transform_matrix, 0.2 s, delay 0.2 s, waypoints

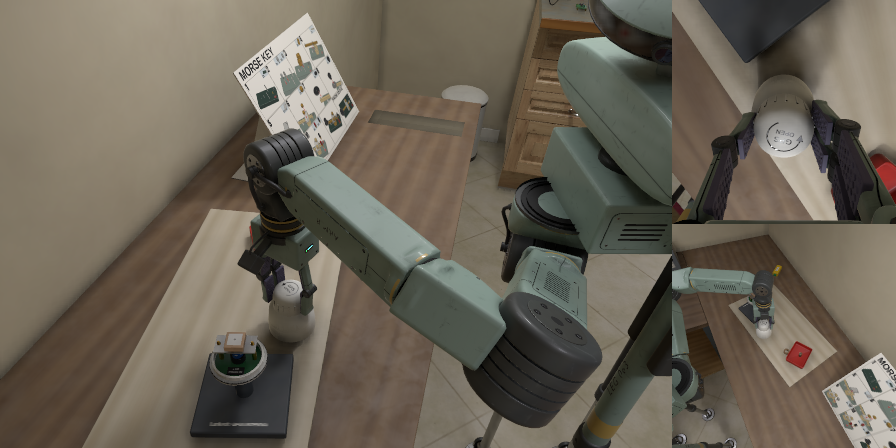R 625 43 83, 0 0 -100, 82 -57 0, 53. Base. Camera 553 578 664, 0 -77 -63, -100 0 0
matrix: 0.571 0.821 0.001 0.625 0.821 -0.571 0.002 0.043 0.002 -0.001 -1.000 0.083; gripper: 0.053
base: 0.000 0.000 0.000

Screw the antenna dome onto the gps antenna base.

matrix: 0.261 0.965 -0.003 0.625 0.965 -0.261 -0.001 0.043 -0.002 -0.002 -1.000 0.183; gripper: 0.040
base: 0.000 0.000 0.001
